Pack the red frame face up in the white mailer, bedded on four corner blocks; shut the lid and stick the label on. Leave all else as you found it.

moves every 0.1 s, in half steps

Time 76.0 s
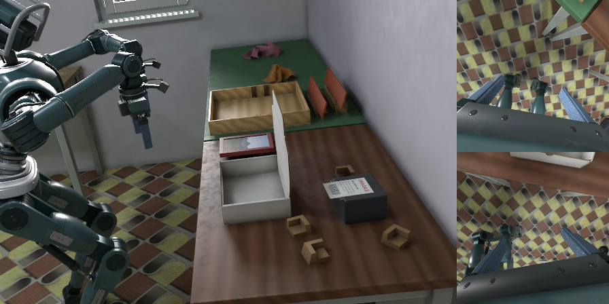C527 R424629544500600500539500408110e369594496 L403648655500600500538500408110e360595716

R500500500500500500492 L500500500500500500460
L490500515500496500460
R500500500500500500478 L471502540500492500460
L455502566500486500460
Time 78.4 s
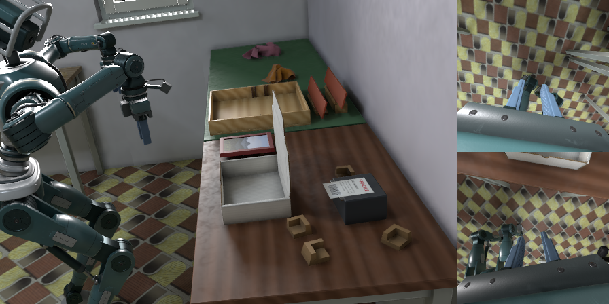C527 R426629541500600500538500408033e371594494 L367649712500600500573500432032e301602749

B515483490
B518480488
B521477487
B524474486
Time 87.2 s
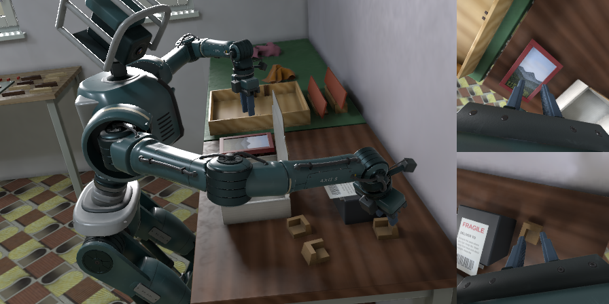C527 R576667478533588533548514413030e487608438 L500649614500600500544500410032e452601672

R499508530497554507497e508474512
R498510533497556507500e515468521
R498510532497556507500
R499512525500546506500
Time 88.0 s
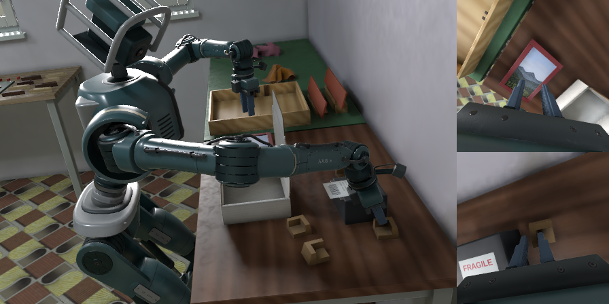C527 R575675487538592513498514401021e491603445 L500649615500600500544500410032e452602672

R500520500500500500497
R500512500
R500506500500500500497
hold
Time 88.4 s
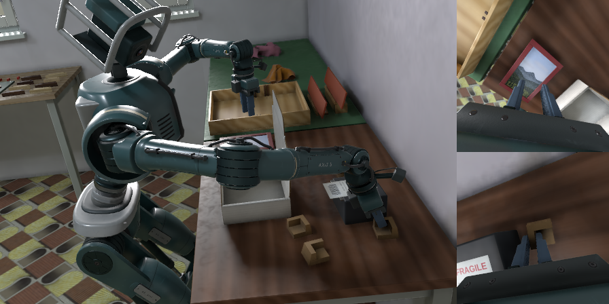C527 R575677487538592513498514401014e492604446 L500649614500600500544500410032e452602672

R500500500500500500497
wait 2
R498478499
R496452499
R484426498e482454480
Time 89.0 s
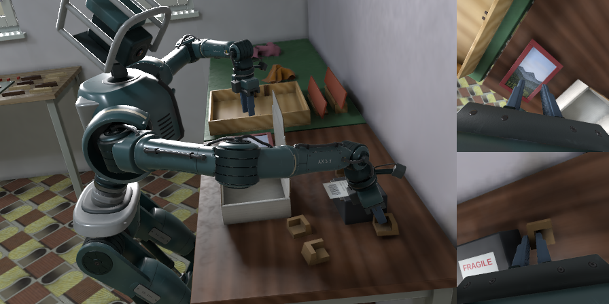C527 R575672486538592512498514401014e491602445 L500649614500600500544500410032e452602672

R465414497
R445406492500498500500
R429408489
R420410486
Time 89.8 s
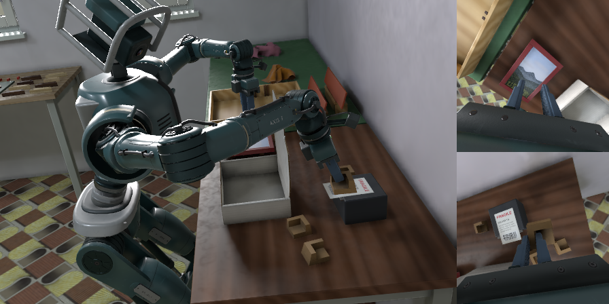C527 R545636482538592513500514401014e469585425 L500649615500600500544500410032e452602672

R393438495
R390448506501498503500e440496468
R389460519
R394480540499498502500
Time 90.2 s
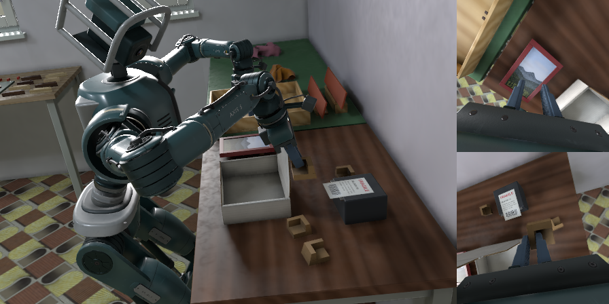C527 R522625483537592514501514401014e456585418 L500649614500600500544500410032e452602672

R401498560
R419516580
R439530596501498503500e546454542
R459540606e569444566
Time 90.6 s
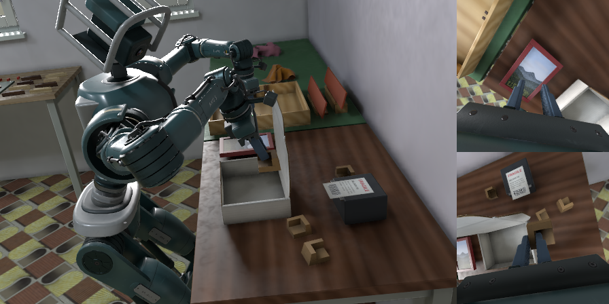C527 R505628499537592513502513401014e459580421 L500649614500600500544500410032e452602672

R472546611e585446585
R485552615e595456604
R493554616500496500500e593470618
R500556616e587484624
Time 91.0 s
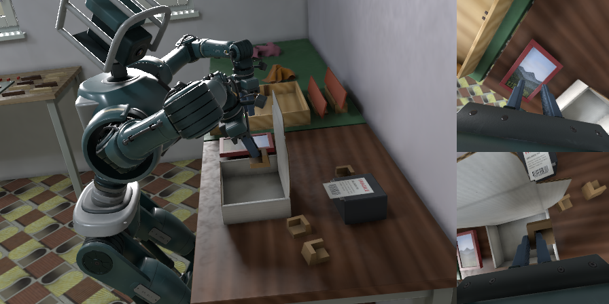C527 R501638522536592513502513401014e478570442 L500649614500600500544500410032e452602672

R507554614502498501500e577498627
R511556614e566510627
R514556613502498501500e554522624
R517554610e544530618
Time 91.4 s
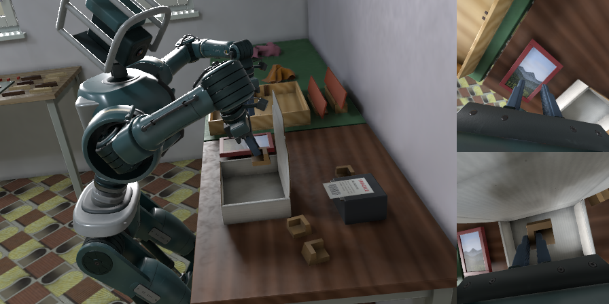C527 R503650545536592513503513401014e492571469 L500649614500600500544500410032e452602672

R518548602502498501500e532532605
R514536579
R509526553
R505512526
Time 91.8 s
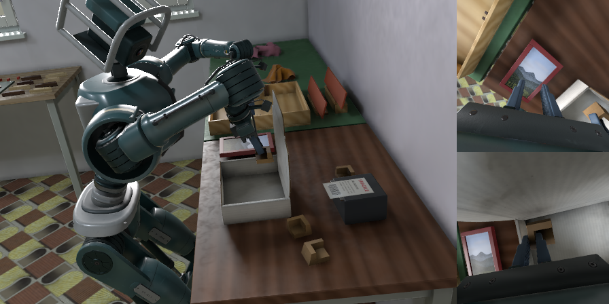C527 R506657562535593513504513401014e497577486 L500649615500600500544500410032e452602672

hold
R501500503
hold
R501504503
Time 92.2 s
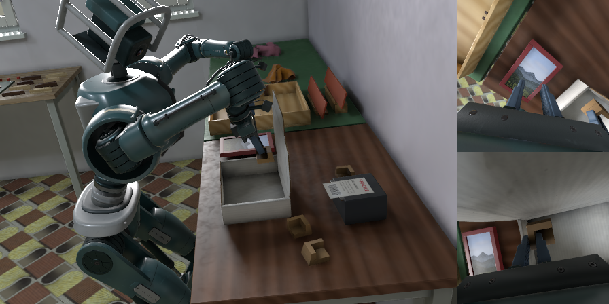C527 R507658563535593514504513401014e497577487 L500649614500600500544500410032e452602672

R505518504501498498500
R510536508500500496500
R511554511500500496500
R511564511501500496500
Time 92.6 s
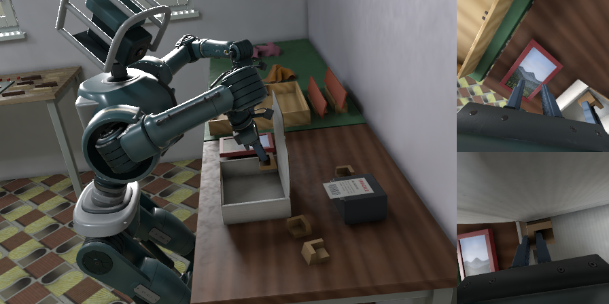C527 R509667565537592514505513401014e498582490 L500649615500600500544500410032e452602672

R508562507e508534523
R504552506e505526519
R503534503
R502520501500500500504
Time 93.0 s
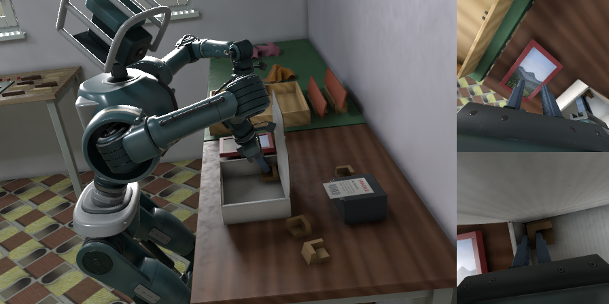C527 R510676566538591514505514401014e500588494 L500649615500600500544500410032e452602672

hold
R500502500
hold
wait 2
R501480498
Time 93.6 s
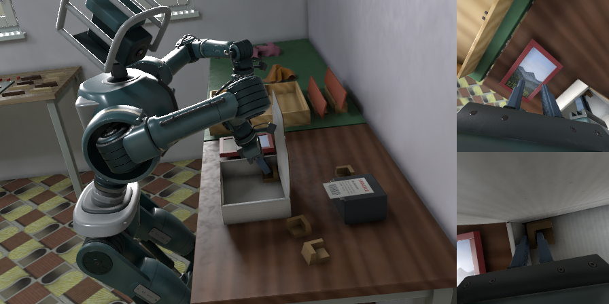C527 R510677565538591514505514401018e500589494 L500649614500600500544500410032e452602672

R502462494
R503470471
R503492448
R503510458e500494468
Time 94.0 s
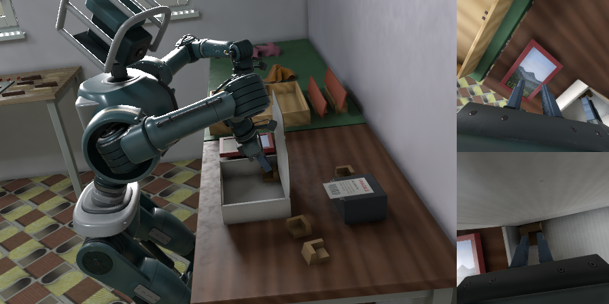C527 R510672558538591514505514401018e500585487 L500649614500600500544500410032e452602672

R501518486
R499526502
R500528506
R501518509
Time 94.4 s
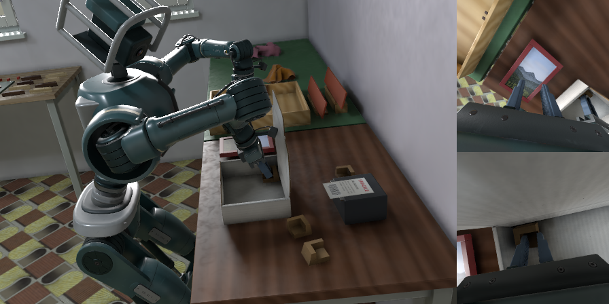C527 R510677559538591514505514401018e500587488 L500649614500600500544500410032e452602672

R502506511
R502500511
R503500510
hold
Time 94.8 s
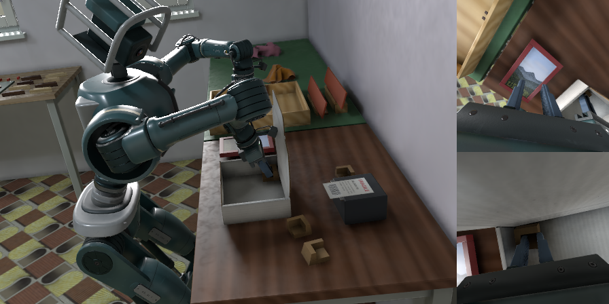C527 R511677561538591514505514401018e500588490 L500649614500600500544500410032e452602672

R501500503
hold
hold
hold
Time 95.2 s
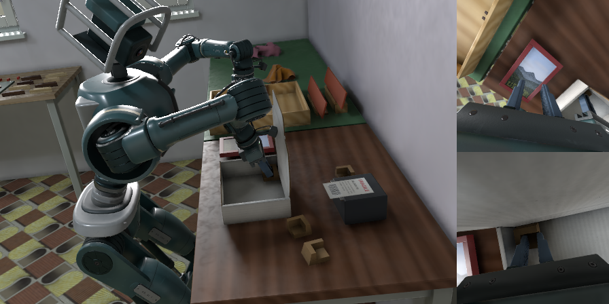C527 R511677561538591514505514401018e500588490 L500649614500600500544500410032e452602672

R497482497
R491460490500498500504
R485438479498494499500e486452469
R478432463496486500510e481444454
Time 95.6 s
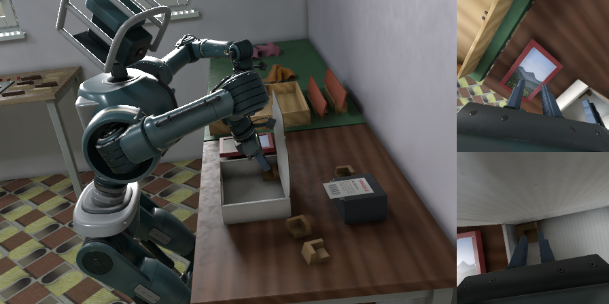C527 R509668558538591515508513401027e499583486 L500649614500600500544500410032e452602672

R475444439491470501500e477448427
R473462414487454501500
R475478394485444500500
R476488385483438500500
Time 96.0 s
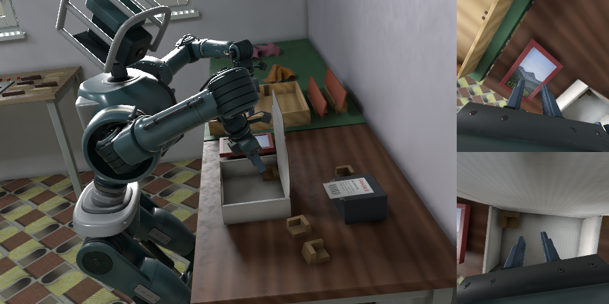C527 R503660539532593518541504409032e493575466 L500649615500600500544500410032e452602672

R482496381483434500500e442492368
R486500381485434500500e429502369
R495504382487436499500e418518374
R501510387488436497500
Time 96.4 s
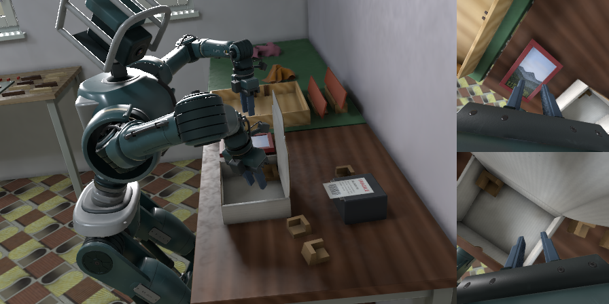C527 R501660514523595523578496438032e478575438 L500649614500600500544500410032e452602672

R516514393490436498500e415560394
R529520399490438498500e424580408
R548526409491438496500e449584439
R570528426493434495500e482560474
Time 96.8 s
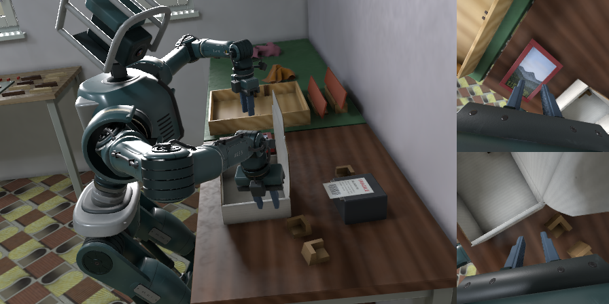C527 R508664495515595526597491479032e463590420 L500649614500600500544500410032e452602672

R587528454495434496500e521526506
R594522485496438494500
R580514505497448492500
R558506512498464495500
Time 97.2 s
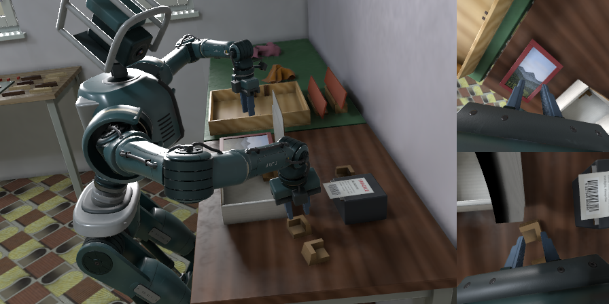C527 R525668491507596528597487519032e470594424 L500649615500600500544500410032e452602672

R531502508500480496500
R513500505501492498500
hold
hold
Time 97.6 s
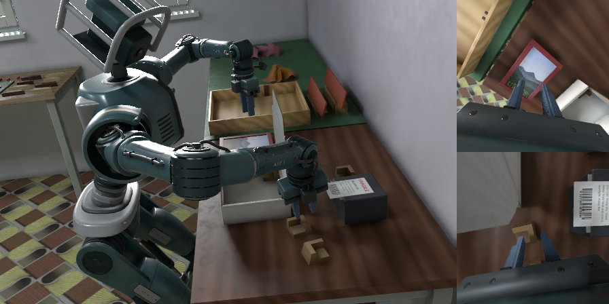C527 R528668492506595529596486525032e474595426 L500649614500600500544500410032e452602672

R500512500500500500497
R500526500500498500496
R501534503500498500497
R501534503
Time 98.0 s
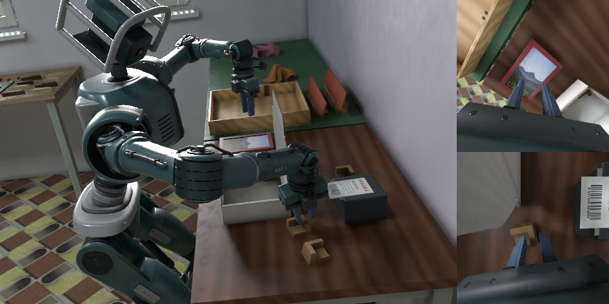C527 R528674493506595529596486526026e475597427 L500649614500600500544500410032e452602672

R500528500498500499497e507504505
R500520500e505500504
R500510500500500500497e500498500
hold
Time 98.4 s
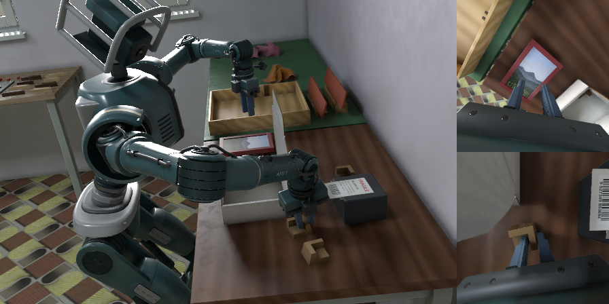C527 R528677493506596529596486526020e476598428 L500649615500600500544500410032e452602672

R500500500500500500497
hold
R500500500500500500497
hold
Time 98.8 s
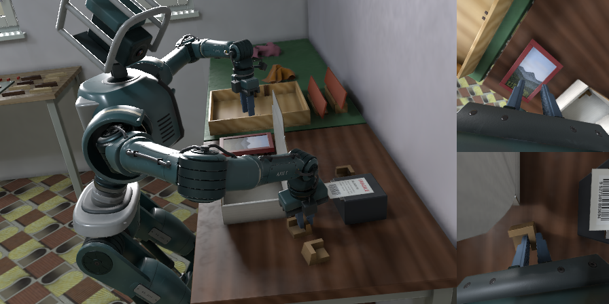C527 R528677493506596529596486526015e476597428 L500649614500600500544500410032e452602672

R500500500500500500497
hold
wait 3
R501480498
R497458497500504500500
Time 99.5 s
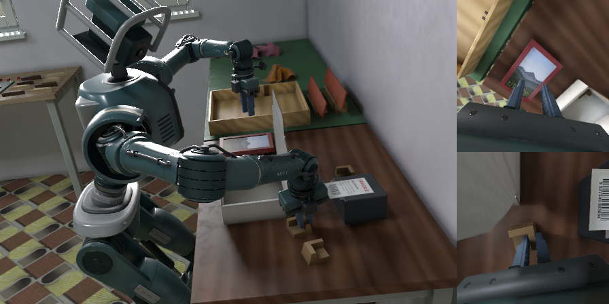C527 R528676493506596529596486526014e476597427 L500649614500600500544500410032e452602672

R491448490497514501500
R479450481497528503500
R466458476493542506500
R454466475493554508500e460478476
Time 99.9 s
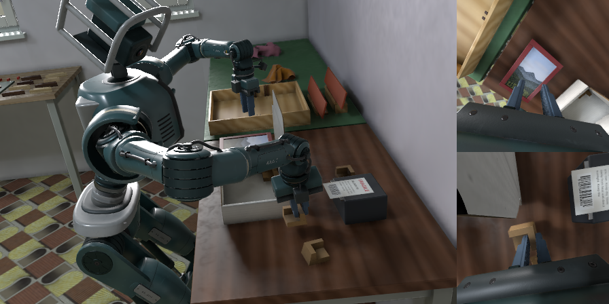C527 R524666489509596525599489508014e469593423 L500649614500600500544500410032e452602672

R447472488493560506500e465488480
R444472500494564504500e471498482
R446474513494564504500
R449474525495564502500
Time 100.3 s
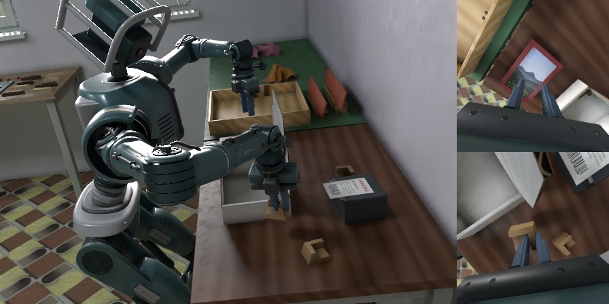C527 R513660489514598515593492464014e463591420 L500649614500600500544500410032e452602672

R457478539496564500500
R468484550496564499500
R479492558498564499500e557458557
R489496562499566497500e565456570
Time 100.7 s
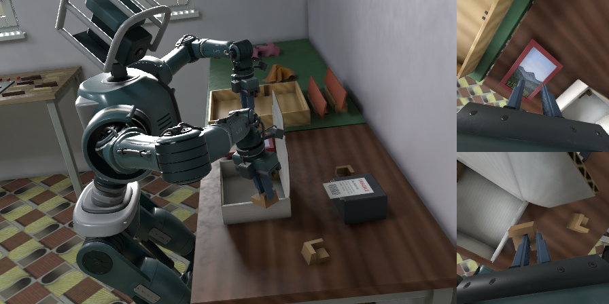C527 R505656498519598505567490427014e471584427 L500649614500600500544500410032e452602672

R501502565500566494500e566464577
R509506564501564492500e565474586
R515510562503562493500e558482587
R518512554504556491500
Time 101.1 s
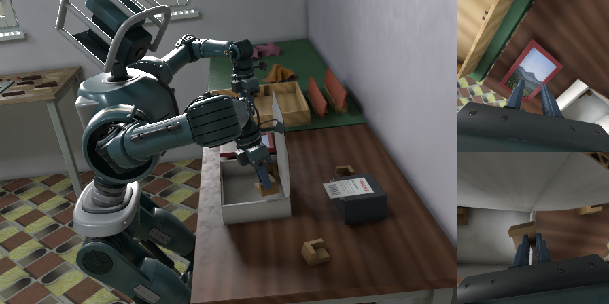C527 R507657512524597494527488404014e485578445 L500649615500600500544500410032e452602672

R516510541503544493500
R511506526502528494500
R506504513501514496500
hold
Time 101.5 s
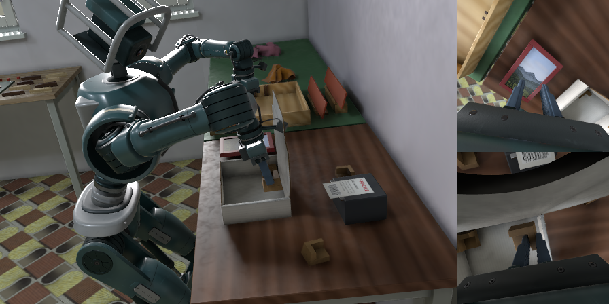C527 R509659518526596490504488401014e490578454 L500649614500600500544500410032e452602672

hold
hold
R503516499
R505536498498500499500
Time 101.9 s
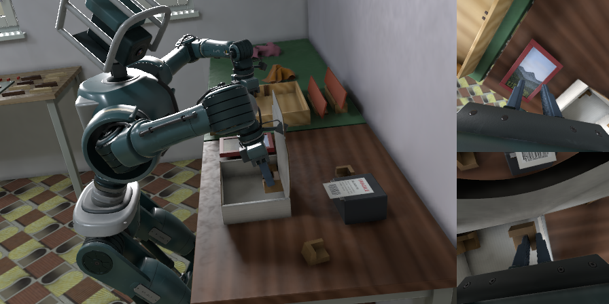C527 R510661518527596490503488401014e490579455 L500649614500600500544500410032e452602672

R506556496
R506564496499500497500e518530515
R504558495e514526514
R503546497500500500496
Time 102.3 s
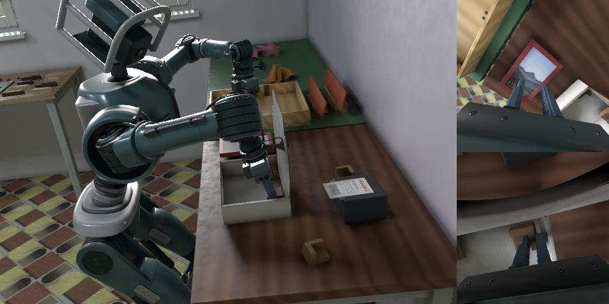C527 R511674517528595489503487401014e494585457 L500649615500600500544500410032e452602672

R503528497500500500509
R503516499500500500510
R502506501500500500505
hold
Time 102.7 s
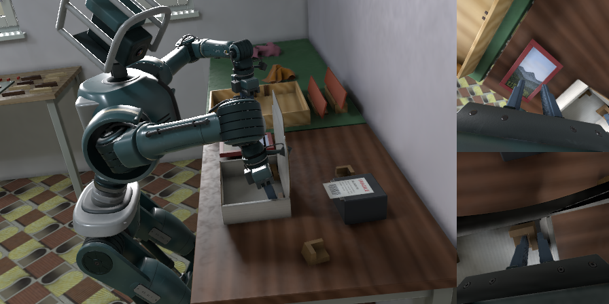C527 R511677517527595488503487401019e495587458 L500649615500600500544500410032e452602672

R499500502
hold
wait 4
R500480500
R500462504
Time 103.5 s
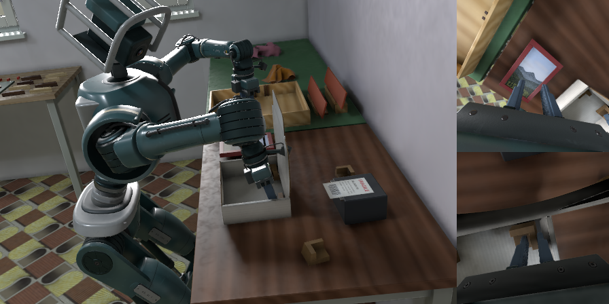C527 R511675517527596489503487401019e495587458 L500649614500600500544500410032e452602672

R497470529
R495490552
R497508542
R499518514
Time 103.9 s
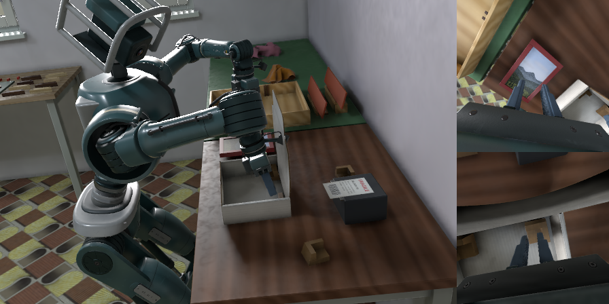C527 R511672524527596488503487401019e497585464 L500649615500600500544500410032e452602672

R500526496e504510506
R500528494e504508501
R503518493
R504508489
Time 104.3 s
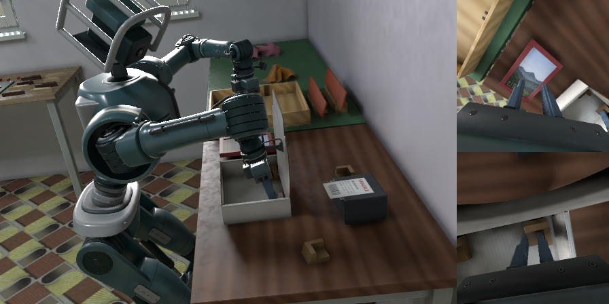C527 R511677523527596488503487401019e497588465 L500649615500600500544500410032e452602672

R507500488
R504500489
R503500493
hold
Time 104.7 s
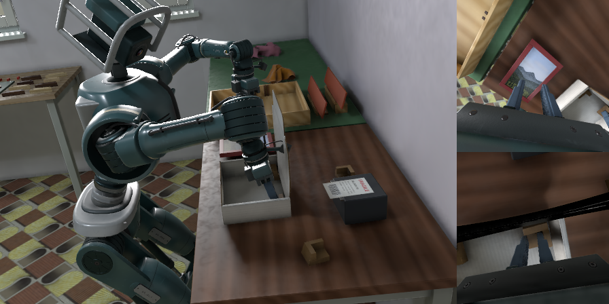C527 R512677521527596488503487401019e497588462 L500649614500600500544500410032e452602672

hold
hold
R497480503
R492460503
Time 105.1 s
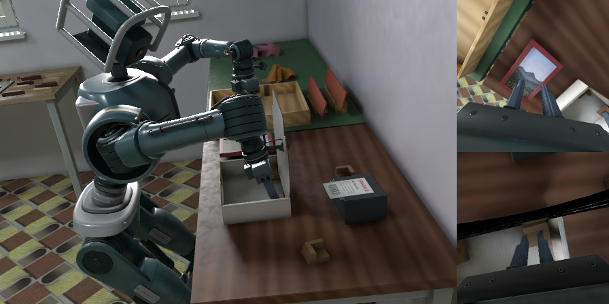C527 R511674521527595489503487401019e496587462 L500649614500600500544500410032e452602672

R486440499502504501500
R478434485503512503513
R473444455507526505500e464468443
R470464424512540507500e449482411
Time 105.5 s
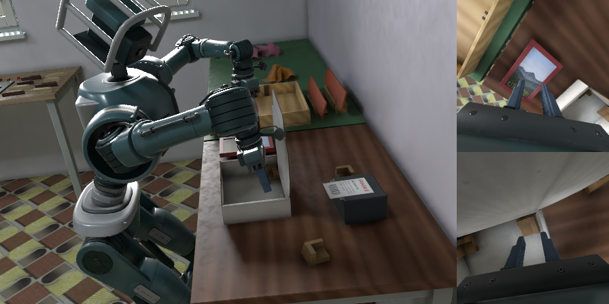C527 R506662515524597489490491401032e491580455 L500649615500600500544500410032e452602672

R473486399513552510500
R477500388513558511500
R483510384512560513500
R492514383509560514500
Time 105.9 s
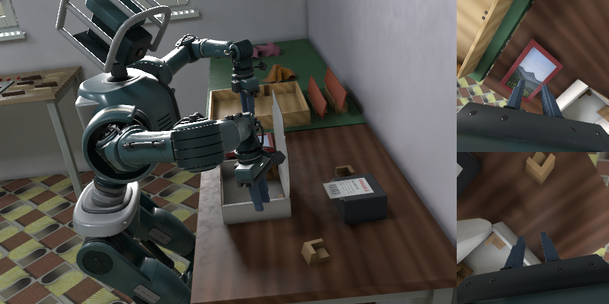C527 R502663492511599492451498413032e476584431 L500649614500600500544500410032e452602672

R506516386508560514500e418552419
R523518391506560513500
R544520403503560514500
R564518418500560515500
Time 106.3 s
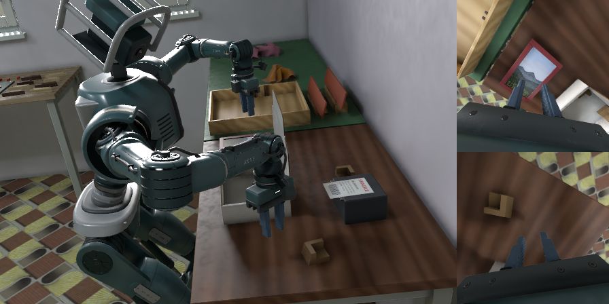C527 R508666470498600495419495442032e462593418 L500649614500600500544500410032e452602672

R582512444499558514500
R589508470499552513500
R573504490498540510500
R550502498498526506500
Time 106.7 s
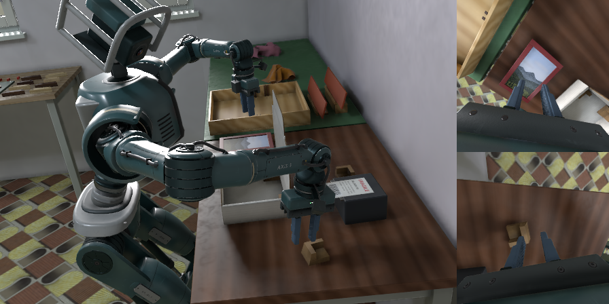C527 R524668464487599497405486473032e471594424 L500649615500600500544500410032e452602672

R527500502497514501500
hold
hold
hold
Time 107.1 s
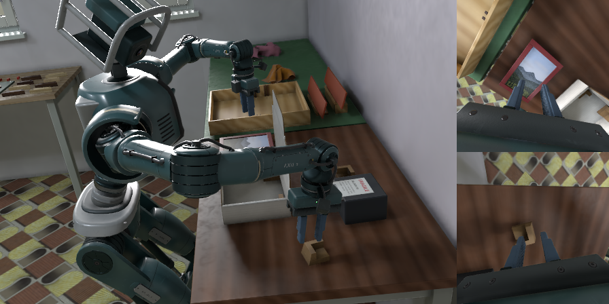C527 R527668464486599497404486477032e474594426 L500649614500600500544500410032e452602672

R500514500500500500497e503498503
R502528501500500500496
R504536501500500500497
R503536499
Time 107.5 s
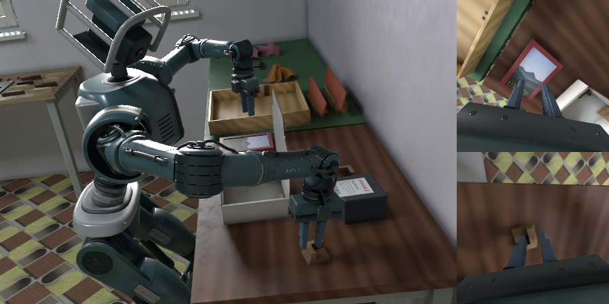C527 R527674464486599497404486477026e475595427 L500649615500600500544500410032e452602672

R501530498500500500497
R500522500
R500512500501500498497
hold
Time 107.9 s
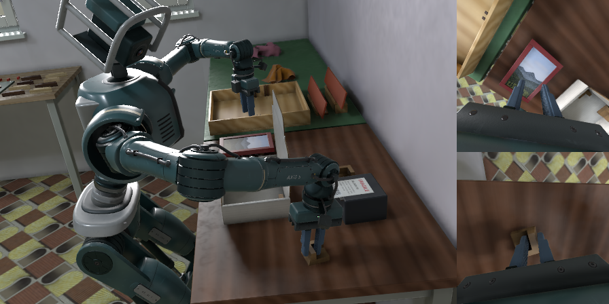C527 R527677464487599497404486477020e476597428 L500649614500600500544500410032e452602672

R500500500500500500497
hold
R500500500500500500497
hold
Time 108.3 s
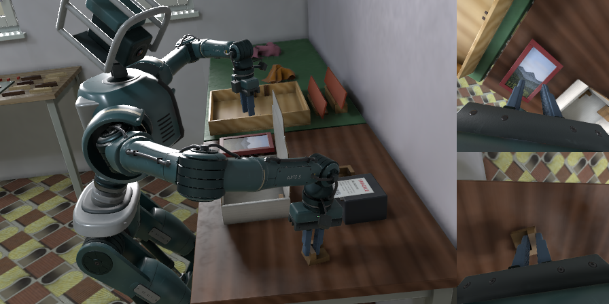C527 R527677464486599497404486477014e476597428 L500649614500600500544500410032e452602672

R500500500500500500497
hold
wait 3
R498480499500498500500
R492458499500494500500
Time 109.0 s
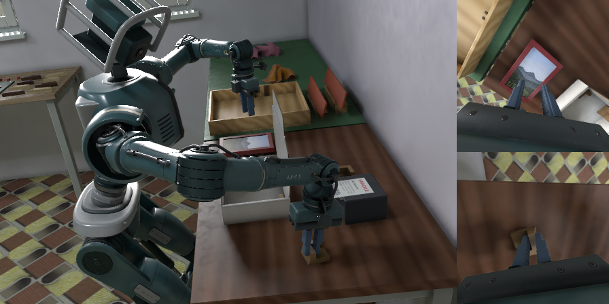C527 R527676464486599497404486477014e475597427 L500649614500600500544500410032e452602672

R472444500501484498500
R448446506501472498500e459476473
R427454523501456498500
R412462543503444499500
